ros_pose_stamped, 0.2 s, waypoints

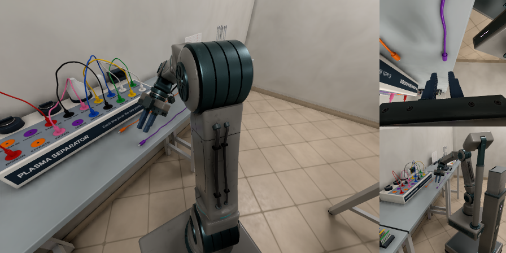R 430 70 70, -27 66 -70, -88 -46 -9, 21. Base. Camera -5 110 452, 64 -35 -69, -49 -87 0
pose: {position: {x: 0.4304, y: 0.0697, z: 0.0701}, orientation: {x: -0.798, y: 0.460, z: 0.309, w: 0.237}}
gripper: {position: 0.0211}
base: {forward: 0.0000, left: 0.0000, turn_left: 0.000}

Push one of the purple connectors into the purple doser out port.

pose: {position: {x: 0.4287, y: 0.0693, z: 0.0473}, orientation: {x: -0.761, y: 0.492, z: 0.353, w: 0.233}}
